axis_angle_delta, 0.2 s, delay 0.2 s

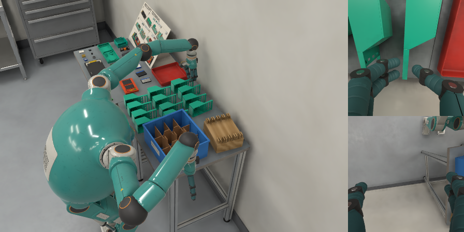R 299 -381 1042, -1 0 -100, 0 100 0, 126, tips 0 -75 146, 12 74 147, -12 74 147. L 646 436 862, -2 -2 -100, -13 99 -1, 19, tips 0 19 145, 12 -17 146, -12 -18 146. Base. Camera -25 -1133 2201, 24 67 -70, 94 -34 0

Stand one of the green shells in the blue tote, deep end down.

right position: 0.0 0.0 0.0
left position: 0.1 0.1 -4.2; gripper: 1.9; thumb: 0.0 0.0 -0.1; index: 0.0 0.0 0.0; middle: 0.0 0.0 0.0
base: 0.0 0.0 0.0
